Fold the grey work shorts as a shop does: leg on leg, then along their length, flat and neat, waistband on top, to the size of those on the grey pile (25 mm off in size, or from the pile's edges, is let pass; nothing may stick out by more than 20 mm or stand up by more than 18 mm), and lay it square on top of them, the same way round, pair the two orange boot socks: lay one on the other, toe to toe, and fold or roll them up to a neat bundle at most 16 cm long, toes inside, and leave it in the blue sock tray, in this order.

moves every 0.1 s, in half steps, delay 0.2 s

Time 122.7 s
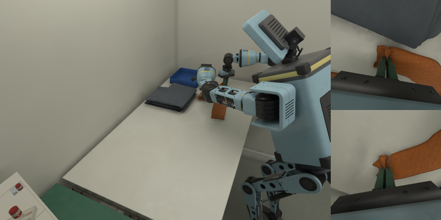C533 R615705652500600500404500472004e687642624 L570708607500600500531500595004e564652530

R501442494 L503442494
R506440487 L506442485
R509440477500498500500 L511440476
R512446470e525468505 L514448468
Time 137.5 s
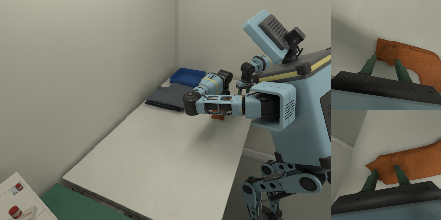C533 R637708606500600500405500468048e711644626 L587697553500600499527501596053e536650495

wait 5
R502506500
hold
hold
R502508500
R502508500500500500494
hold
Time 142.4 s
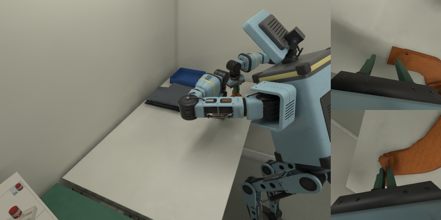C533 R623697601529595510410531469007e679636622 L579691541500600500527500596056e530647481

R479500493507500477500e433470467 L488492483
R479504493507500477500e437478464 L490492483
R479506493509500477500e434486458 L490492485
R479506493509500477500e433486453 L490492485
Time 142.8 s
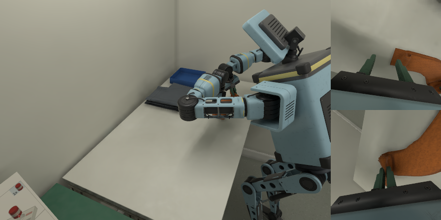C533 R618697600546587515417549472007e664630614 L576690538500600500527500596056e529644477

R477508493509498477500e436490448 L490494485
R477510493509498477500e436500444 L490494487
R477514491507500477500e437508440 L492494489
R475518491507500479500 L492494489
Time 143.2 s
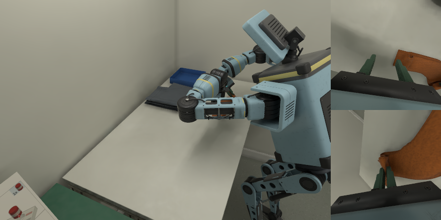C533 R614699598561577521428564475007e650629603 L574688535500600500527500596056e528643473

R477522491508500481500 L493496491
R483522494506500485500 L495498495
R490514497505500489500 L497498496
R496506499
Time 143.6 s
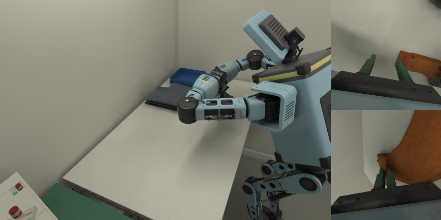C533 R609703597571566524438575479007e640636592 L573687533500600500527500596056e528643470

R498502498
hold
hold
hold
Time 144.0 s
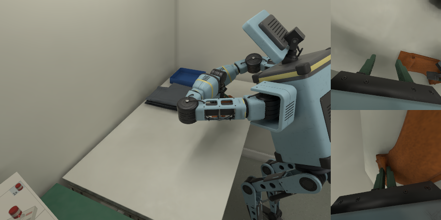C533 R608704596573564525439577479007e638637589 L572687533500600500527500596056e528643470

R500500500498500502505
R500498500498500502507
R500498500499500504500
R500496500499500504506
R502494502
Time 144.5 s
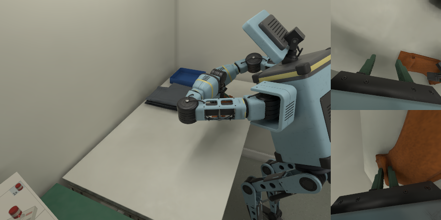C533 R608704596571566524438575479014e639637591 L572687533500600500527500596056e528643470

R500494500498500502500
R487492496497500508500
R477486491498500512500
R470480490496500513500
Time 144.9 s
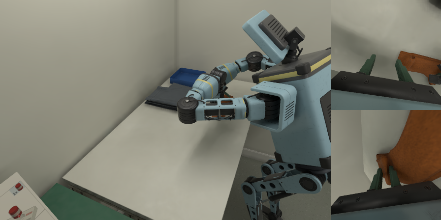C533 R607702596569569523435573477020e640635592 L572687533500600500527500596056e528643470

R470478490496500513505
R477474493494500517500
R487472496491500523508e524458529
R494468499491500525500e535452538
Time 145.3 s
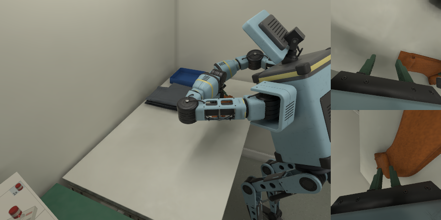C533 R601697594561576521428565475020e640631592 L572687533500600500527500596056e528643470

R496468499491500525510e535460538
R496470499491500525500e542466539
R498474500491500523508e543470537
R501480506491500523500e539476535
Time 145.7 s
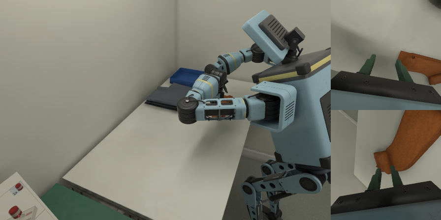C533 R600691594545588516417548471030e648622600 L572687533500600500527500596056e528643470

R502488512491502521504e545484534
R505488520493502521500
R510490529493500521504
R515490538493500523500
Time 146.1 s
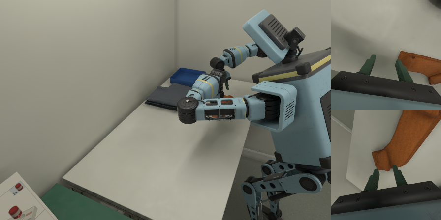C533 R601687596530595510410532469039e657618608 L572687533500600500527500596056e528643470

R520492546491500521504
R523494551491500521500
R524494559493500521504e577498536
R527496563493500521500
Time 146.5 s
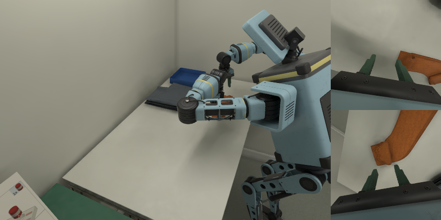C533 R605685606514599504406514468047e672617617 L572687533500600500527500596056e528643470

R527498563493500521500
R519502540496500513500
R506500515499500504500
hold
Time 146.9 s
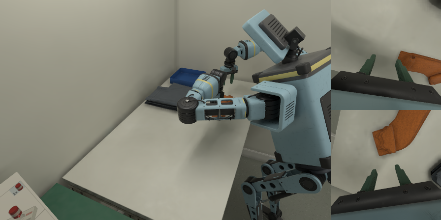C533 R610685618500600500405500467051e686619623 L573687533500600500527500596056e528643470

hold
hold
hold
R497500490500496500500 L495498495
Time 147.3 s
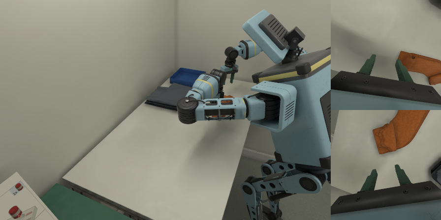C533 R610685618500600500406500467051e686619623 L572687533500600500527500596056e528643470

R491500481500492500500 L488496487
R483500466500486500500 L479492479
R477500453500478500500 L472490471
R476502445500474500500e468494488 L467490468
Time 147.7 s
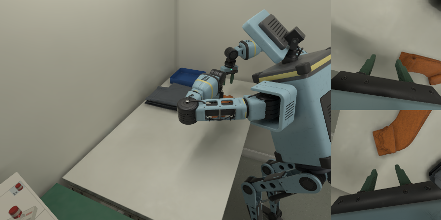C533 R608685614500600500408500462051e683619622 L570686530500600500527500596056e528642466

R476504443500474500497e468490486 L465488466
R476504445500474500500 L467488468
R477504447500474500500 L468490470
R477502447500474500500 L468488472500498500500
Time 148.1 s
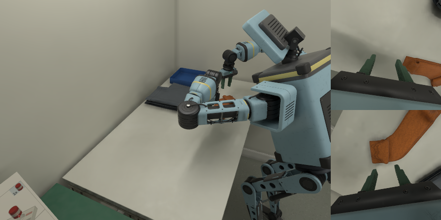C533 R603685601500600500417500444048e676618619 L563684523500600500527500596056e528640455

R479506446500474500500 L468490472
R479508448500474500500 L468490472
R479508450500472500500 L470490472
R481508450500472500500e467500482 L470490474
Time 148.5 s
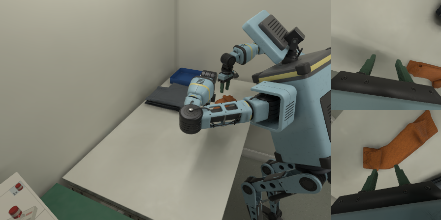C533 R598686590500600500429500429048e669619616 L556681517500600501526500596056e529638445

R481508450498474500500e469500482 L470492476
R481512452498474500500 L473492477
R481518452500474500500 L473490479
R484526454500474502500 L473490479500500498500
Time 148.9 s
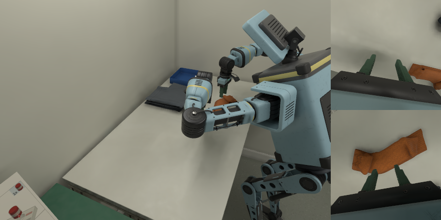C533 R594689579500600500445500416048e662620612 L549680512499600500526500596056e531637437

R486538455500474500500 L473492479
R488544457500474500500 L476494483
R491546461500476500500 L478494485
R494536471500482500500e482516486 L484496488
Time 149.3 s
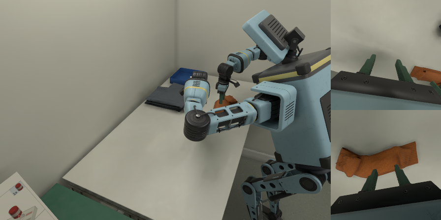C533 R590696570500600500463500407048e655625608 L543678508500600500526500596056e533636432

R496522482500488500500e488504489 L491496493
R497508492e496504497 L496498499
Re500502500
hold
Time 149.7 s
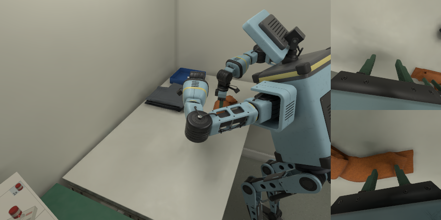C533 R589701565500600500472501404048e652628605 L541677506500600500526500596056e534635430

hold
hold
hold
R500502500
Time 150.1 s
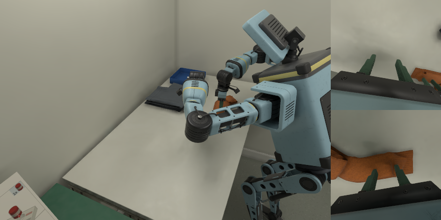C533 R589701565500600500472500404048e652628605 L541677506500600500526500596056e534635430

R500508500
R498516502498500500497
R497524504
R497530504
R498526502500500502500
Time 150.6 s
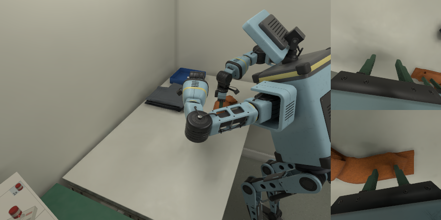C533 R589705566500600500472500404045e652630605 L541677506500600500526500596056e534635430

R500520502
R500514502
R500510502
R500506502
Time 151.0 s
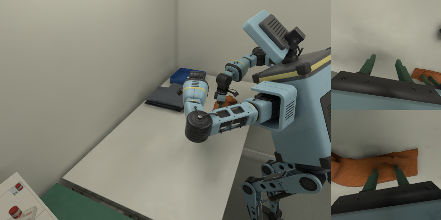C533 R589708566499600499472499404045e652632606 L541677506500600500526500596056e534635430

hold
hold
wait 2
R502506502
hold
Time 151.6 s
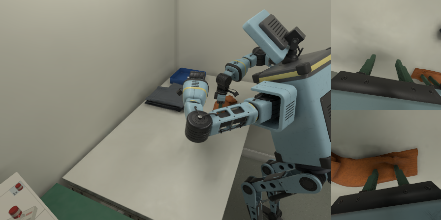C533 R589707566499600499472499404045e652632606 L541677506500600500526500596056e534635430

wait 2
R500506502502500498493
R501506504
R503506506502500500493
R503506508
R503506508500500498495
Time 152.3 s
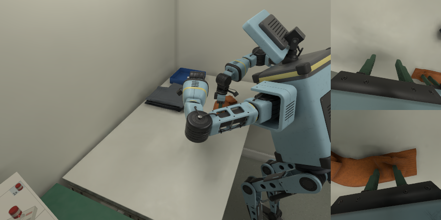C533 R589707566499600499472499404033e652632606 L541677506500600500526500596056e534635430

R503506508
R503508508502500500495
hold
R503506508502500498494
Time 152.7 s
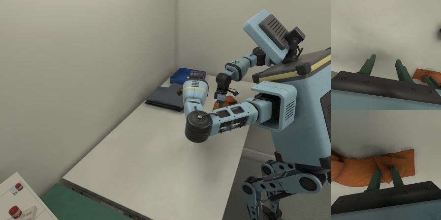C533 R589707567499600499472499404024e653632606 L541677506500600500526500596056e534635430

R503506508
R503506508502500500494
R503508508
R503508508500500500495
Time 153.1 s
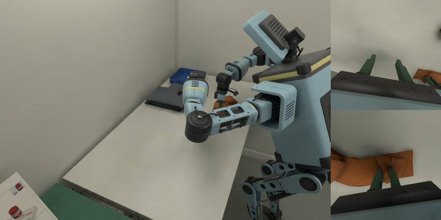C533 R589707568499600499472499404014e653632607 L541677506500600500526500596056e534635430

R505506507500500498500
R505506507502500498496
hold
R503506506
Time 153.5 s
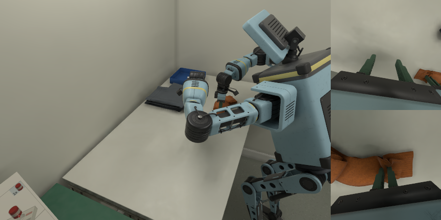C533 R590707569499600499472499404008e654632607 L541677506500600500526500596056e534635430

R503506508
hold
hold
R502508502
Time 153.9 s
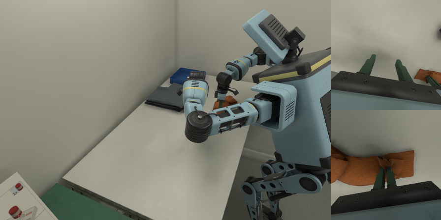C533 R590707570499600499472499404008e654632608 L541677506500600500526500596056e534635430

hold
R502506502
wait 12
R503500504500502498500
R505490505500506498500
R509476509502510498500
R512462513502512498500
R514458516498516500500
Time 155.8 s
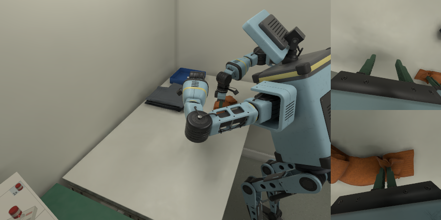C533 R590706571500600499469499405008e655631608 L541677506500600500526500596056e534635430

R517458520494518503500
R521460523494518503500
R526462525492518503500
R526470525492518503500e544482524
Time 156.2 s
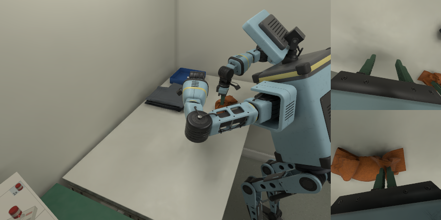C533 R594697575499600497458497409007e662626613 L541677506500600500526500596056e534635430

R524476525490518503500
R523484523491518505500
R521488523491518507500
R523492523489518508500
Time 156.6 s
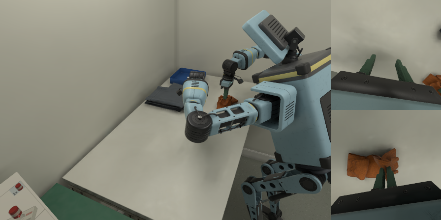C533 R599691580495600492446490416007e672624618 L541677506500600500526500596056e534635430

R521494523489518508500
R519496522489518508500
R519496518491518507500
R514498514493514505500
